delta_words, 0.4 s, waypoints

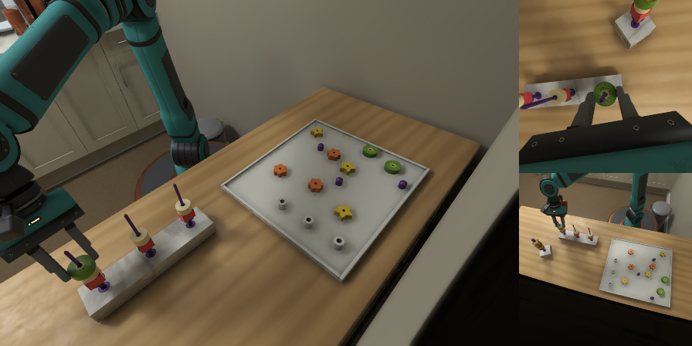R -336 413 224, 26 94 -22, -64 0 -77, 38. Camera 540, -4 70 72, 100 6 0

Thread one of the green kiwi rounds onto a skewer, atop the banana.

R down 4 tipaway 0 close 2
